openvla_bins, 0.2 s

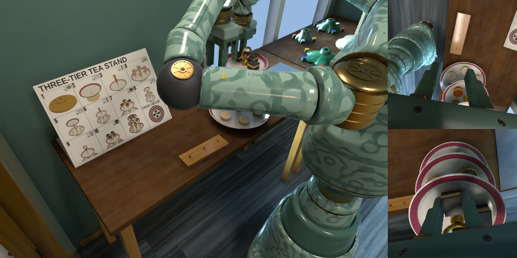R 161 -270 1013, 1 74 67, 78 -43 46, 28. L 60 -177 758, 0 74 67, -57 -55 61, 41. Base. Camera 752, 0 -74 -67

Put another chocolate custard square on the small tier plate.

128 129 129 128 128 128 63 128 128 128 128 128 128 95 128 128 128
